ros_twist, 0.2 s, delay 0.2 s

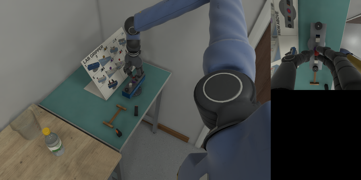R 275 -847 135, 0 0 -100, -84 55 0, 6, tips 0 -16 176, 15 10 178, -15 14 178. Base. Camera 313 60 1071, -4 -65 -76, -100 5 0

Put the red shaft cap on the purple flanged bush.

twist: {linear: {x: 0.000, y: 0.001, z: -0.014}, angular: {x: 0.00, y: 0.00, z: 0.00}}
gripper: {position: 0.000}
thumb: {thumb_x: 0.000, thumb_y: 0.000, thumb_z: 0.000}
index: {index_x: 0.000, index_y: 0.000, index_z: 0.000}
middle: {middle_x: 0.000, middle_y: 0.000, middle_z: 0.000}
cmd_vel: {linear: {x: 0.000, y: 0.000}, angular: {z: 0.00}}
